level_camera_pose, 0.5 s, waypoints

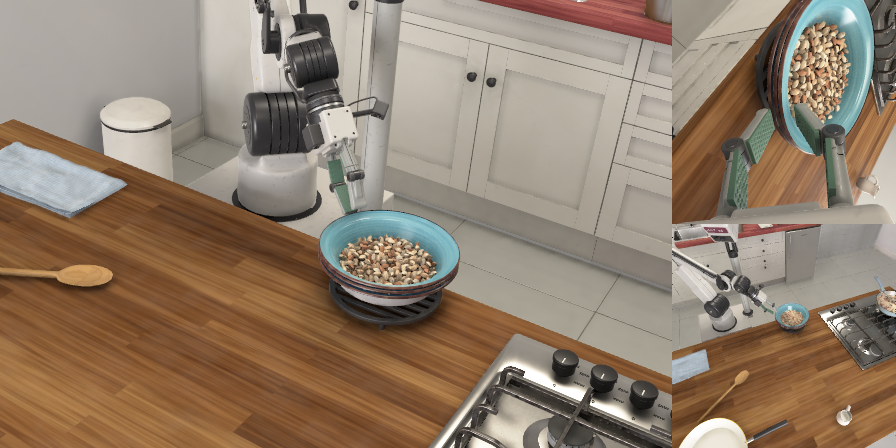R 70 731 1250, 32 74 -59, 35 -67 -66, 24. Base. Camera 834, 3 52 85, 100 -6 0
R518683563532574441535433434024 B500500500

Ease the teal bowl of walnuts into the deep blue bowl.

R515677568531574441535433434025
